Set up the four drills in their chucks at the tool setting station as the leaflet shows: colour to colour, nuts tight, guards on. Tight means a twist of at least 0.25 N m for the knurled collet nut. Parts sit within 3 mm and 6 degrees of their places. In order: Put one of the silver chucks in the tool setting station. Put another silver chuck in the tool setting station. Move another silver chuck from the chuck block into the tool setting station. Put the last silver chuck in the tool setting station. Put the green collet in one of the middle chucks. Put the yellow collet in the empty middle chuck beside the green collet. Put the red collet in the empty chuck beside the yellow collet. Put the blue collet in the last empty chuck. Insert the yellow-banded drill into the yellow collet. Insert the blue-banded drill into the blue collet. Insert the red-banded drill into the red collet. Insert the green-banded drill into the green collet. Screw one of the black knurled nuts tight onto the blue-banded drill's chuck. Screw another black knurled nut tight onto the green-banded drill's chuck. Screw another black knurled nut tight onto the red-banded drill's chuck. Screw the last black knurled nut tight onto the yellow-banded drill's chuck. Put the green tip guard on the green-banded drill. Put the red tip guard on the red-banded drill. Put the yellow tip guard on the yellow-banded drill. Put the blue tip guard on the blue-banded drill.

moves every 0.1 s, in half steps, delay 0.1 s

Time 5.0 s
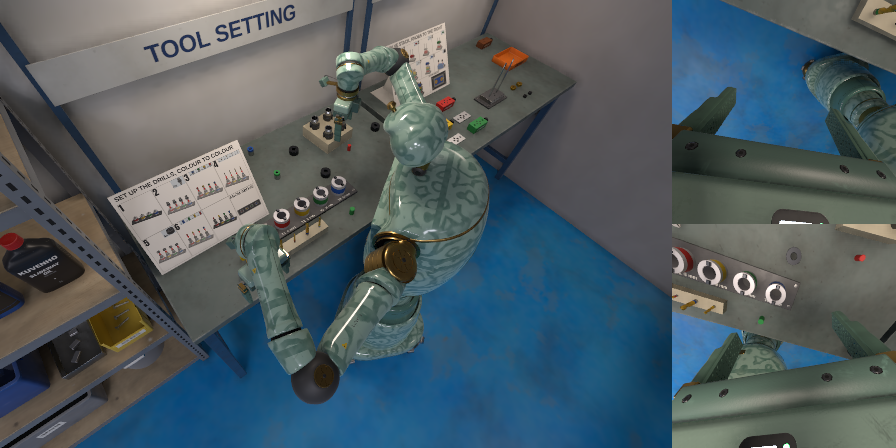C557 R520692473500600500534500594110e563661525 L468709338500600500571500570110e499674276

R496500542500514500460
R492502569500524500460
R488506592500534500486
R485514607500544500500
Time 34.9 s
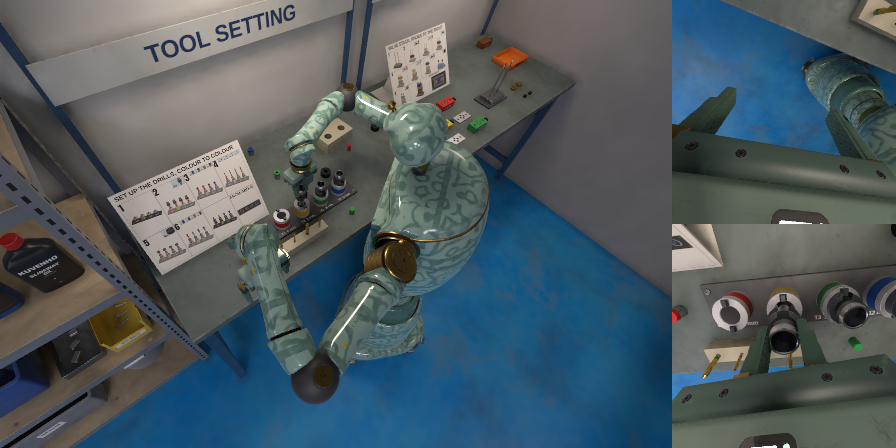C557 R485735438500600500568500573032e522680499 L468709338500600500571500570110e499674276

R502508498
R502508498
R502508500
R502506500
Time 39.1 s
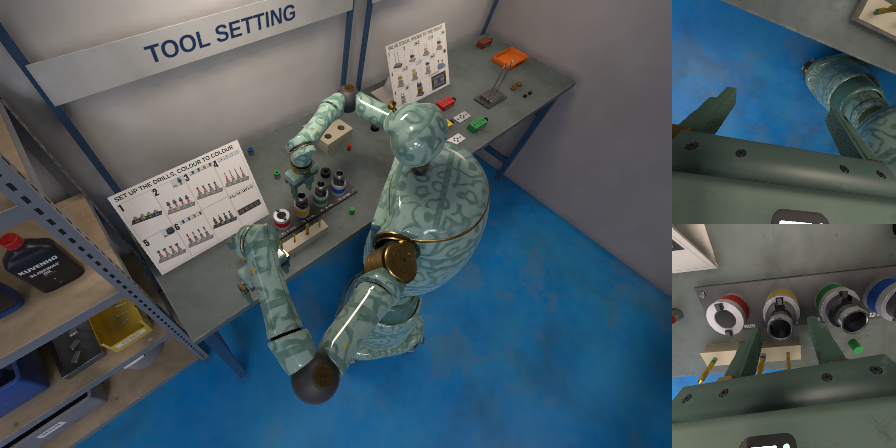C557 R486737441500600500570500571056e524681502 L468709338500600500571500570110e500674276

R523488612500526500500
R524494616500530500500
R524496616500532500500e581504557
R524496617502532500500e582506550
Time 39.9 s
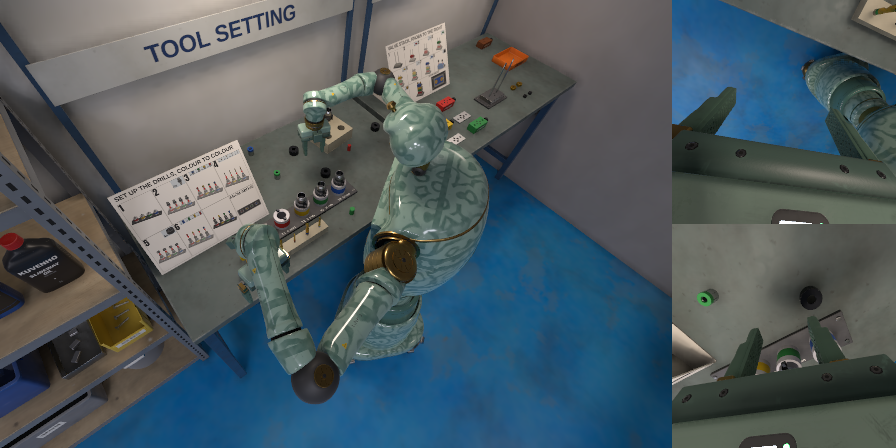C557 R495733490500600499594500534056e557680527 L468709339500600500571500570110e500674276

R524500617500536500500
R524500617500536500500
R524500617502534500500
R522502616502534500500
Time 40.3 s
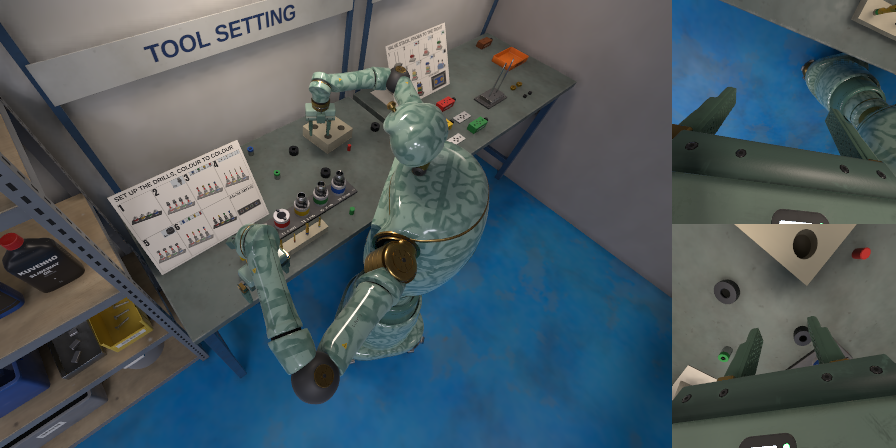C557 R501733516500600499600500507056e571680530 L468709339500600500571500570110e500674276

R522502616502534500500
R524504617502532500500
R524506616502530500500
R522508606502526500500
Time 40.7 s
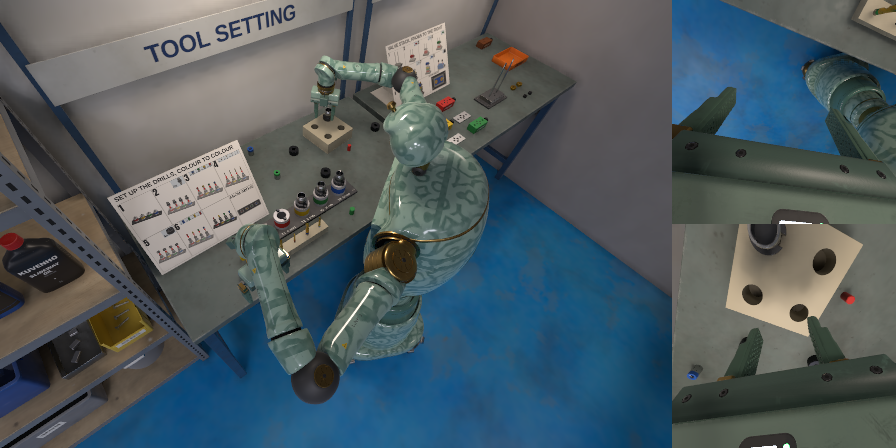C557 R506734541500600499598500481056e577681531 L468709339500600500571500570110e499674276

R517512592502520500500
R511518565502514500500
R505520536504508499500
R501512516
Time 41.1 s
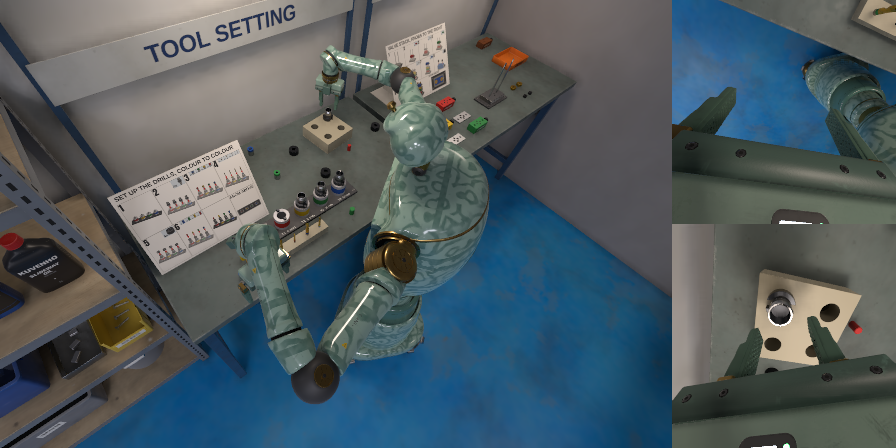C557 R510737561500600499594500466056e575681531 L468709339500600500571500570110e499674276

R501504504502500502500
hold
hold
R500518498
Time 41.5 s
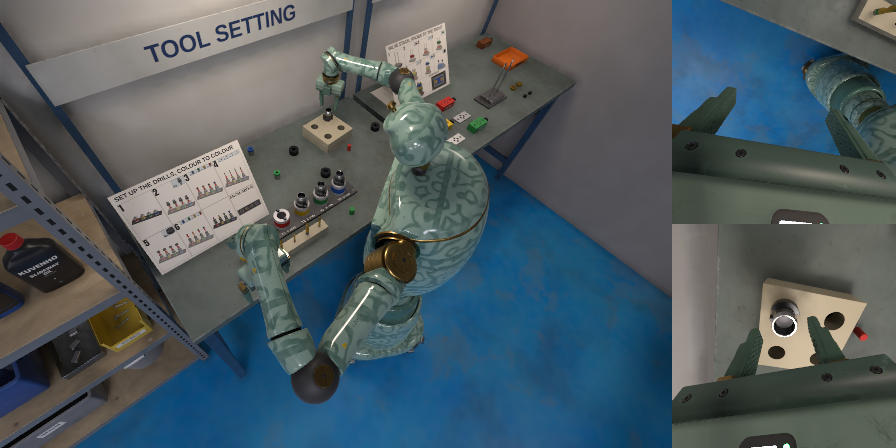C557 R510738563499600500594501465056e575682531 L468709339500600500571500570110e499674276

R499536496
R499542496
R500540498
R500526500
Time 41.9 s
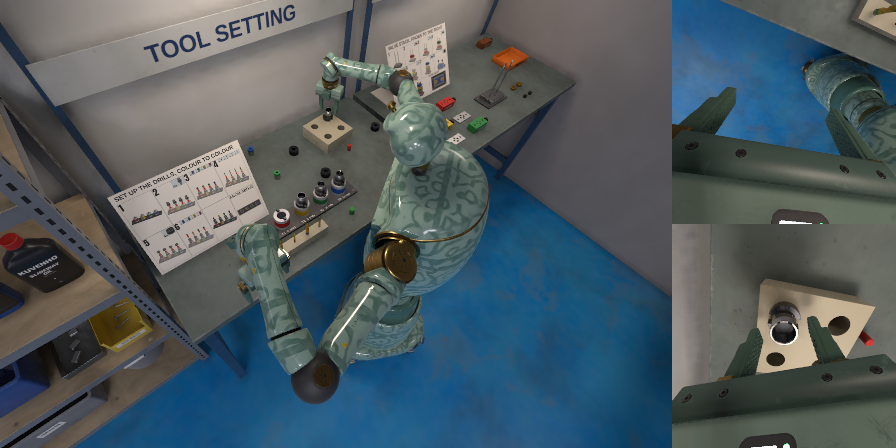C557 R510745562500600500594500465056e574684531 L468709339500600500571500570110e499674276

R500508500500500500460
R500498498500500500460
R500498498500500500462
hold
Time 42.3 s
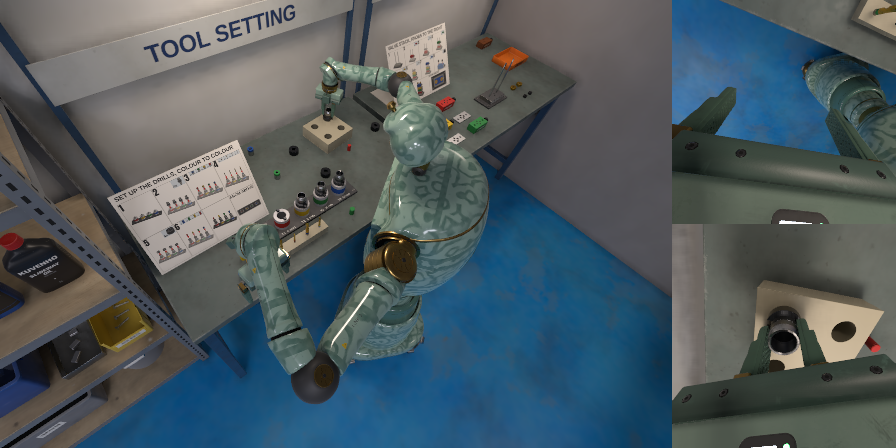C557 R510748562500600500594500465032e574686531 L468709339500600500571500570110e499674276

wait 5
R500498498
hold
hold
hold
R500478500
R500458500
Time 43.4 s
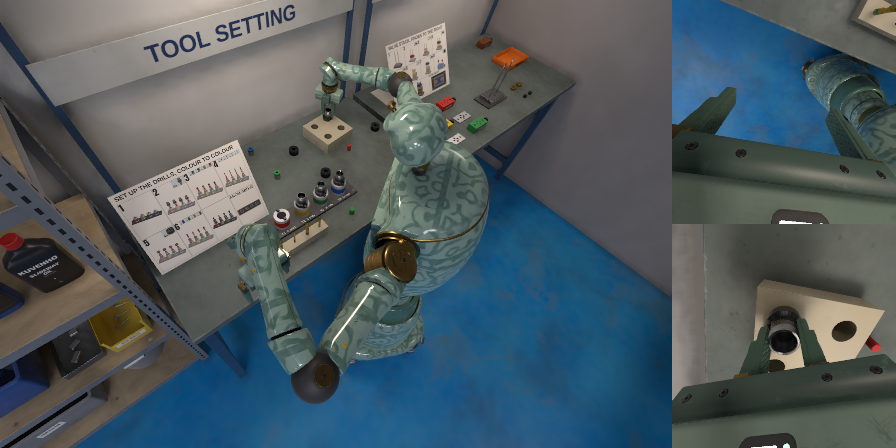C557 R510748562500600500594500465032e574686531 L468709339500600500571500570110e499674276

R502438500
R501426494
R492428469500502500500
R481438439
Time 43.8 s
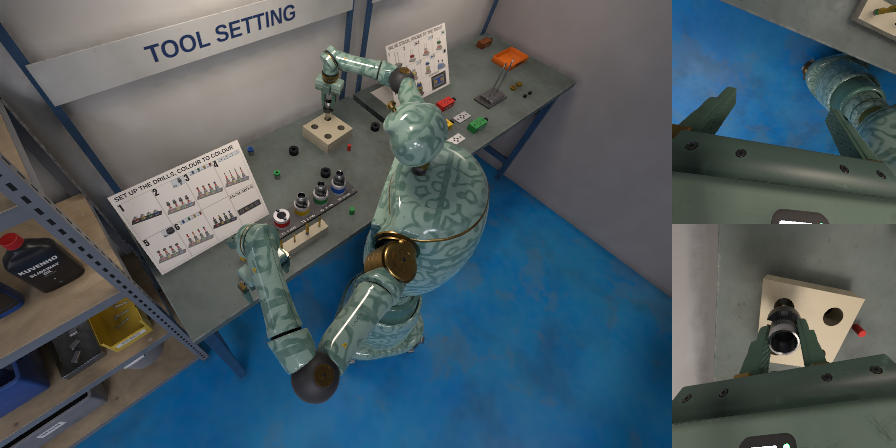C557 R509735561500600500593500465032e575682531 L468709339500600500571500570110e499674276

R473454410
R467466390498502500500
R463476383498504500500
R463482379
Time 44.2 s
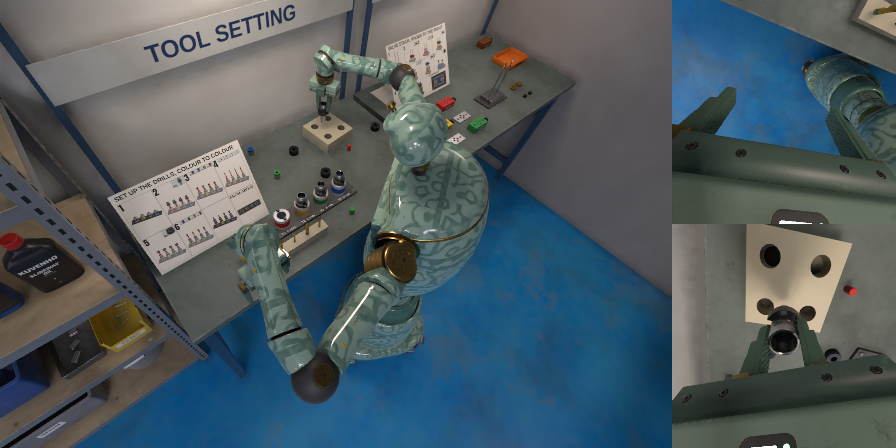C557 R503726541500600500593500463032e574678531 L468709339500600500571500570110e499674276

R465486379500502500500
R465488379
R462490377498504500500
R462492377
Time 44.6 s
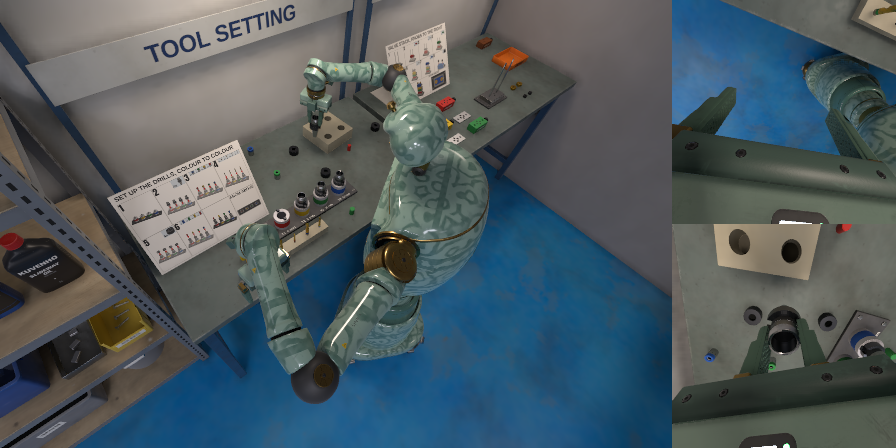C557 R495724515500600501592500461032e566678529 L468709339500600500571500570110e499674276

R464494377498502500500
R465496379500502500500
R465496379500504500500
R464496377
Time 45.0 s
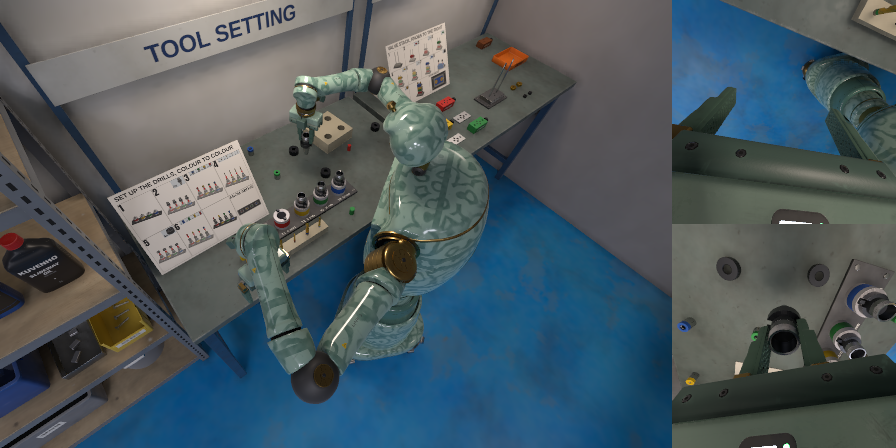C557 R487723489500600501591500459032e551678524 L468709339500600500571500570110e499674276

R464498377498502500500
R464500377498504500500
R465500379
R463502379500502502500
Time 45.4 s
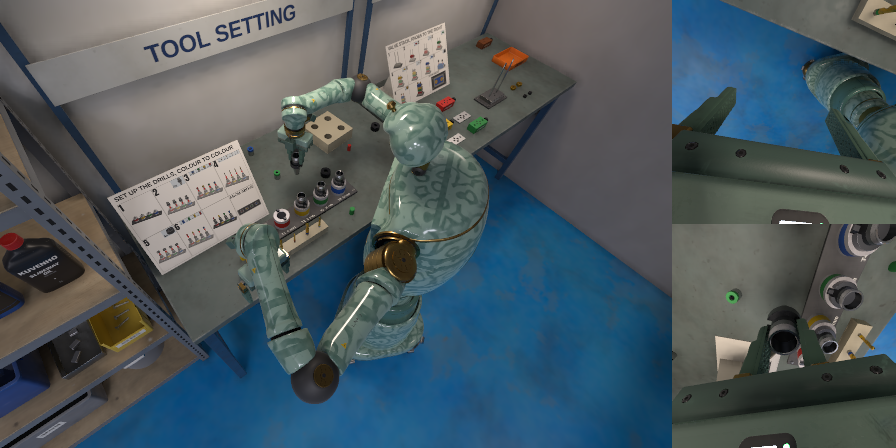C557 R479724462501600500590499457032e533678512 L468709339500600500571500570110e499674276

R462506377500502502500
R465508379e436514407
R469514388498502500500
R474522403
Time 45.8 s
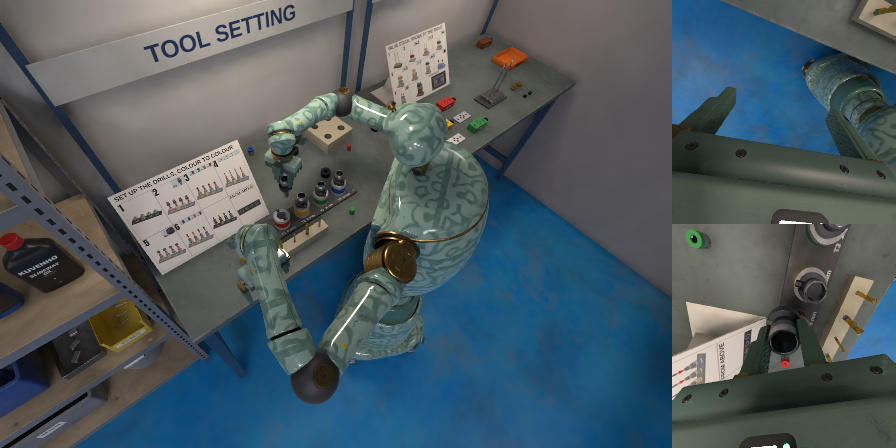C557 R471726436501600500590500456032e518680493 L468709338500600500571500570110e499674276

R482526434500502502500
R490526463
R497516484
hold
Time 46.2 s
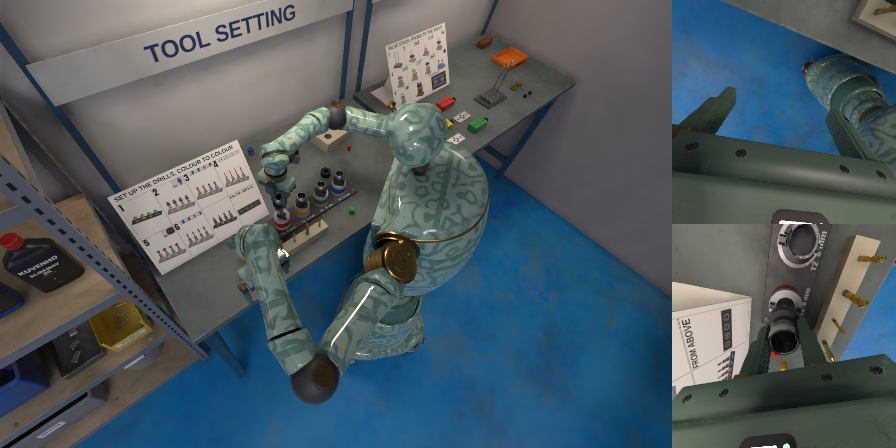C557 R467732424500600500589500455032e512683480 L468709338500600500571500570110e499674276

hold
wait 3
R502498502
hold
hold
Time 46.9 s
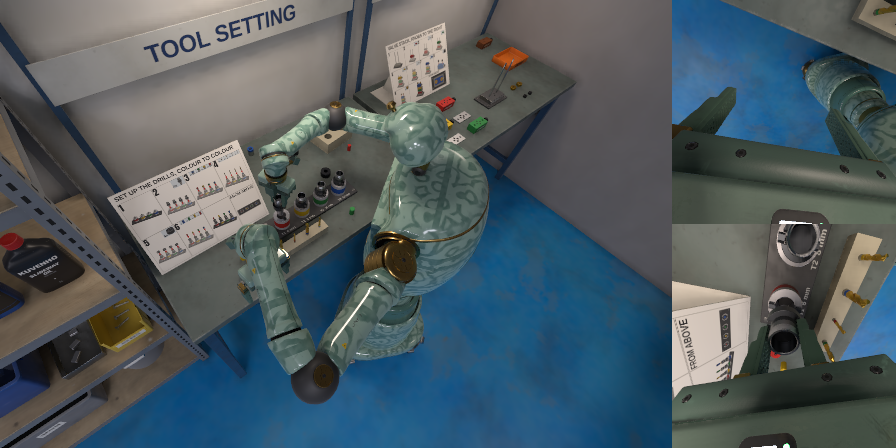C557 R467732424500600500589500455032e512684479 L468709338500600500571500570110e499674276

hold
R502498500
R502502500
R504506499
R504508499
R502508500
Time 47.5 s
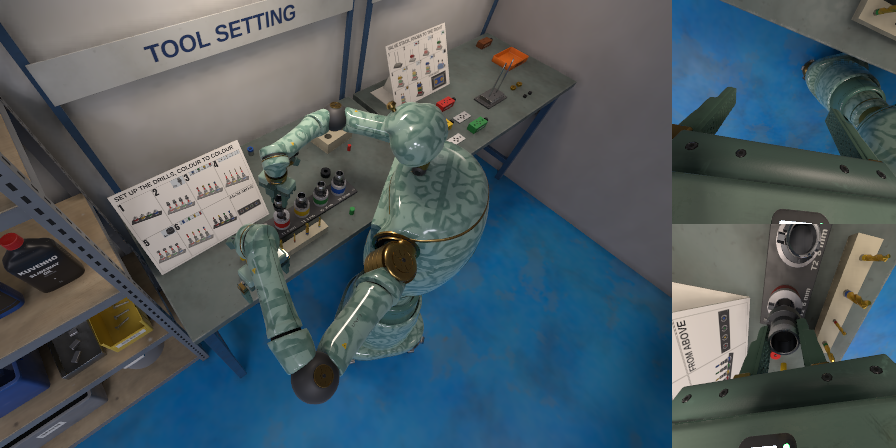C557 R467733424500600500589500455032e512685480 L468709338500600500571500570110e499674276

R502506500
R502506500498500500500
R504508499
R504508499
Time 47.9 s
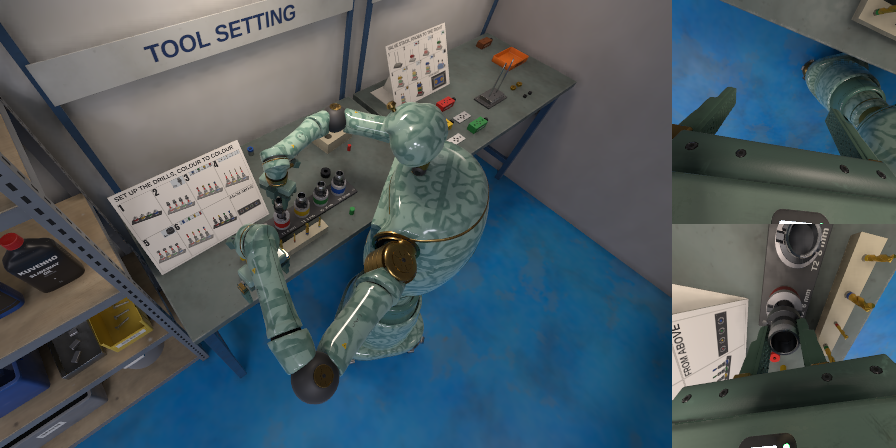C557 R467736424500600500589500455032e512687480 L468709338500600500571500570110e499674276

R502508498
R502506498
R502506500
R502508502
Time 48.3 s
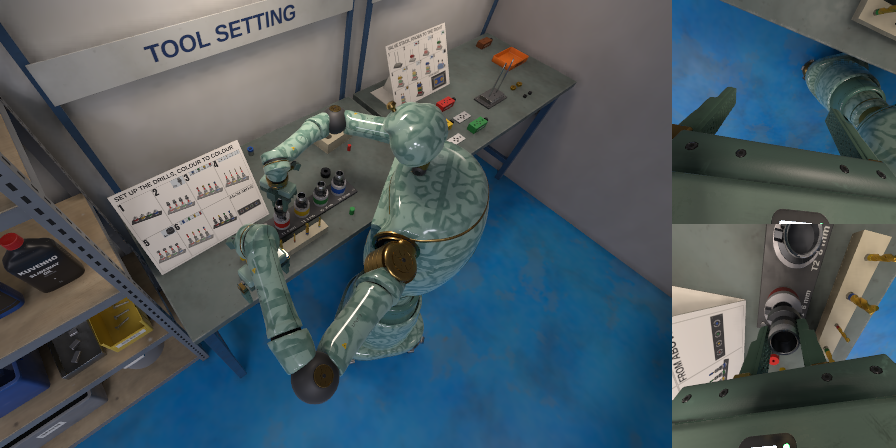C557 R468739423500600499589500455032e512688480 L468709338500600500571500570110e499674276

R502508500
R500506500
R500506500
R502508500
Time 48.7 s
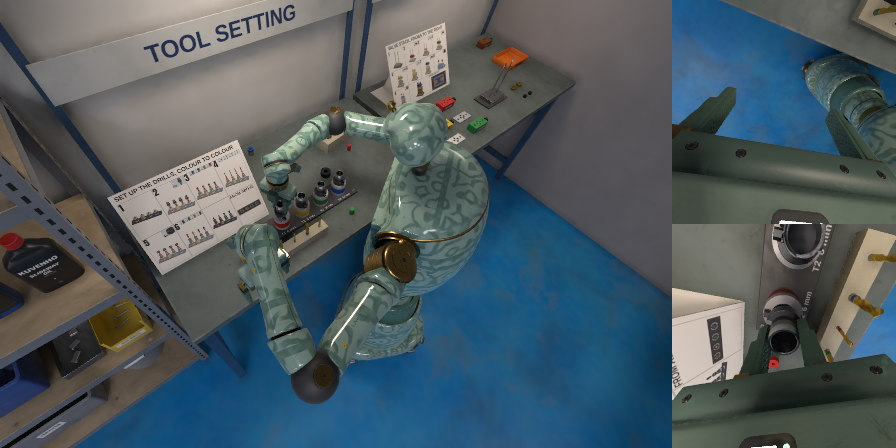C557 R467741423500600499589500455032e512690480 L468709339500600500571500570110e499674276

R502508500
R502508500
R502506500
R502506500
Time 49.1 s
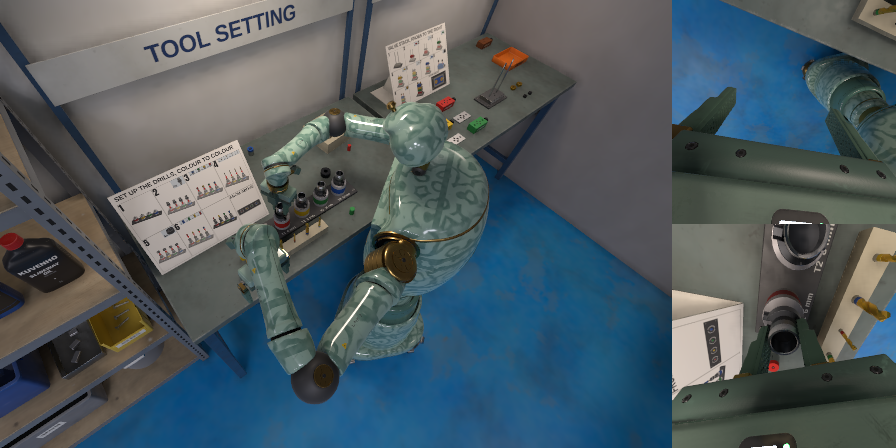C557 R467744423500600499589500455032e512691480 L468709339500600500571500570110e499674276

R502508500
R502506500
R502502498
R502500498
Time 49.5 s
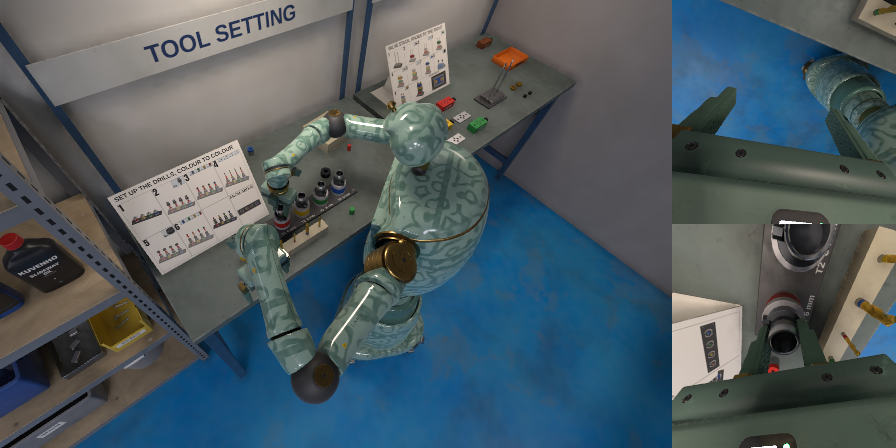C557 R468746424500600500589500455032e512692480 L468709339500600500571500570110e499674276

R502502498
hold
hold
R500496500
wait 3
R502500500500500500514
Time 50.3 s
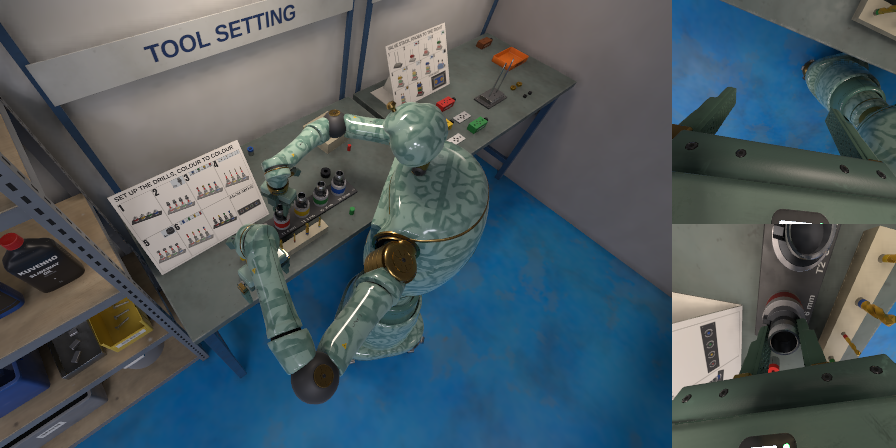C557 R467746424500600499589500455032e512692480 L468709338500600500571500570110e500674276

hold
hold
hold
R502492500
R502482498
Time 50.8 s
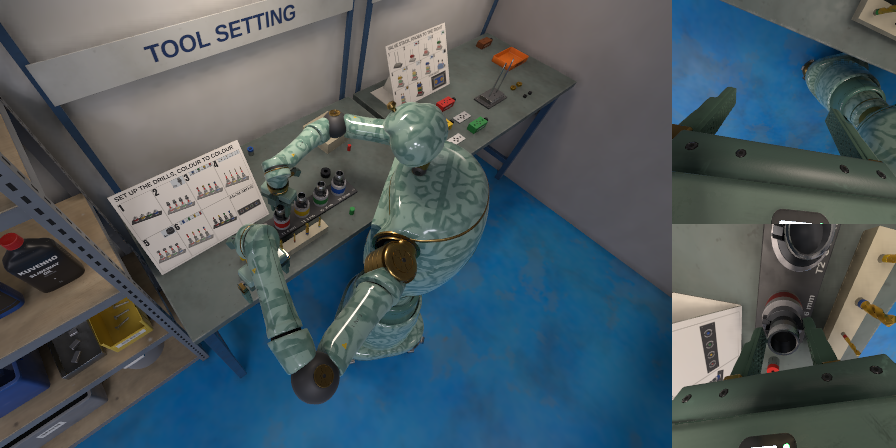C557 R467746424500600499589500455046e512692480 L468709338500600500571500570110e499674276

R502466500
R501456506500498500504
R494456538500488500500
R487462574500478500500
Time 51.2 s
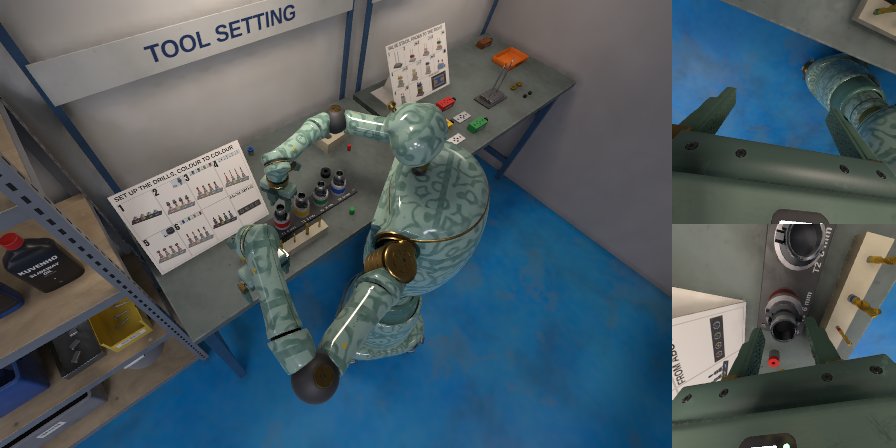C557 R467738425500600499590500457050e512688480 L468709338500600500571500570110e499674276

R483478606500472500500
R481494624500466500500
R480504629502460500500e537494562
R479514627502458500500
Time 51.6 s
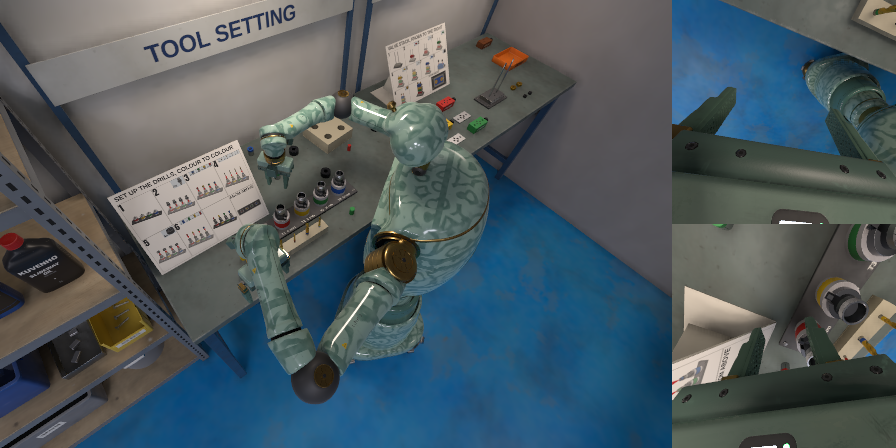C557 R463735449500600499598500479050e518682493 L468709339500600500571500570110e500674276

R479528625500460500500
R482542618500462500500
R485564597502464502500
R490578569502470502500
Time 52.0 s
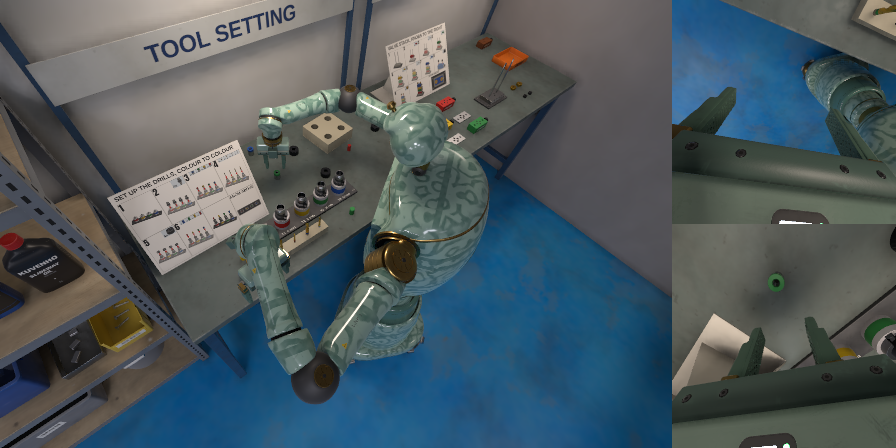C557 R459742475500600499600500509050e525683503 L468709339500600500571500570110e500674276

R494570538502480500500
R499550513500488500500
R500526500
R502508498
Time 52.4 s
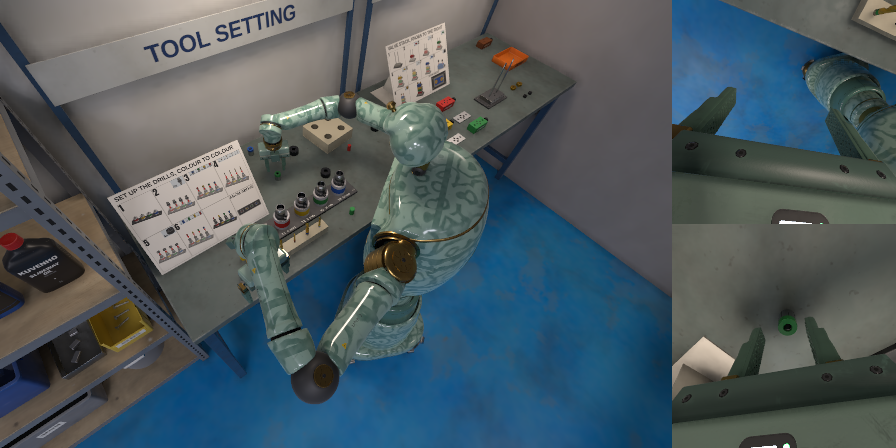C557 R458756482500600499597500523050e526690503 L468709338500600500571500570110e499674276

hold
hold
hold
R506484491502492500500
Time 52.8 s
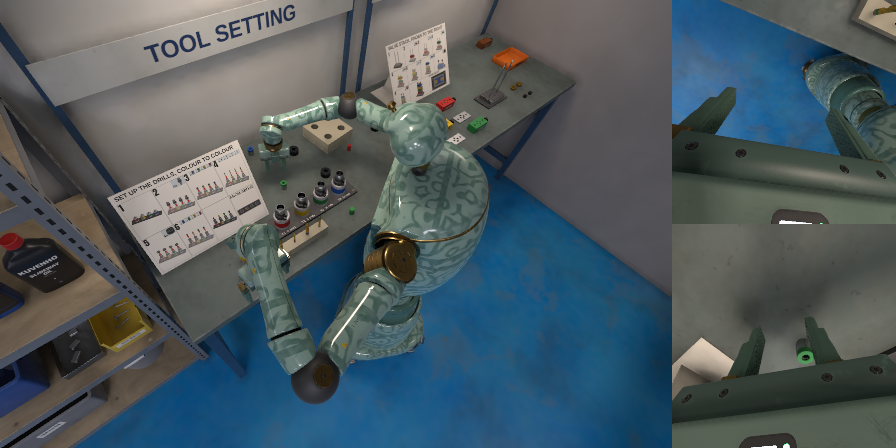C557 R458756482500600499597500523050e526691504 L468709339500600500571500570110e499674276

R514472479502484500500
R527476454500472500500
R538490435500464500500
R534510448500470500500
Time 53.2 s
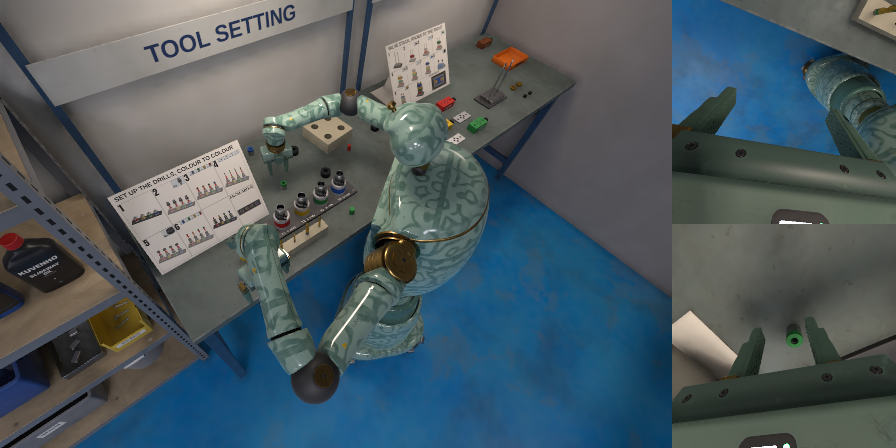C557 R462752475500600500593500538050e526688505 L468709339500600500571500570110e499674276

R520524469500482500500
R509520486
hold
hold
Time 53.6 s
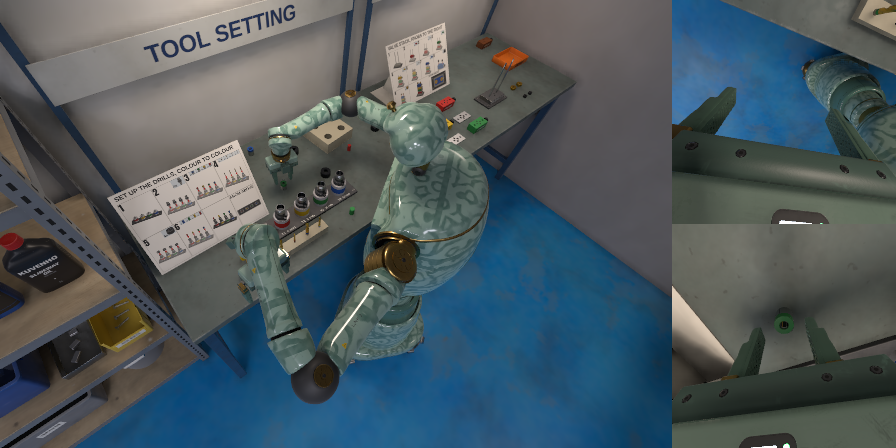C557 R466756469500600501588500548050e527690505 L468709339500600500571500570110e499674276

hold
R500510500
R500522500
R502526500498498500500
R502524500
